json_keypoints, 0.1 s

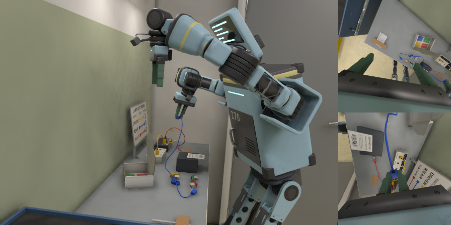R 342 -230 284, 23 -24 -94, 97 11 21, 17. L 538 234 486, 0 0 -100, 0 -100 0, 110. Base. Camera 688 1216 542, -20 -97 -16, -98 19 5
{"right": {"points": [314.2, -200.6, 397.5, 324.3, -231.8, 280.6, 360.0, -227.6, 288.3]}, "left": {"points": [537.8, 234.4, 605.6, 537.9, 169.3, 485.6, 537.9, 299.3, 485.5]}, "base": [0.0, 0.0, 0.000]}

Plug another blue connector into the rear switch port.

{"right": {"points": [327.6, -240.9, 388.3, 347.9, -258.6, 270.9, 367.2, -257.4, 275.8]}, "left": {"points": [537.6, 233.8, 605.7, 537.7, 168.8, 485.8, 537.7, 298.8, 485.7]}, "base": [0.1, 0.1, 0.000]}
